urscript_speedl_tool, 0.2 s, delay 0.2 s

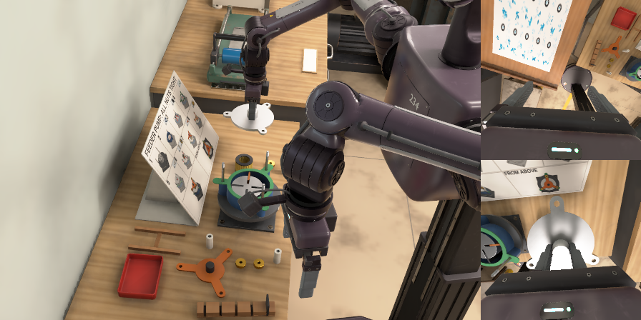R 78 1054 1428, 0 100 -1, 12 1 99, 33. L 118 703 562, 0 100 0, -14 0 99, 110. Base. Camera 1245, 2 66 75, 100 -4 0

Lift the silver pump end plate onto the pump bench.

speedl(in_tool([0.011, 0.115, 0.185, 0.00, 0.00, 0.00]), a=5) # right
rq_move(200) # right
speedl(in_tool([0.000, 0.000, 0.000, 0.00, 0.00, 0.00]), a=5) # left
rq_move(0) # left
set_base([0.000, 0.000, 0.00])
